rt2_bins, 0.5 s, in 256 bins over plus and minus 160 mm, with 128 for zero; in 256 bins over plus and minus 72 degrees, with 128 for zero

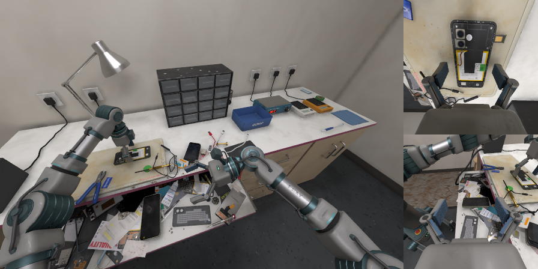R 563 116 245, -46 84 -29, 88 48 0, 96. L 693 453 152, 0 1 -100, 85 52 1, 91. Base. Camera 372 23 654, 71 18 -68, 24 -97 0

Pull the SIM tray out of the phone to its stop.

0 128 128 128 128 128 128 0 82 110 196 128 128 129 0 128 128 128
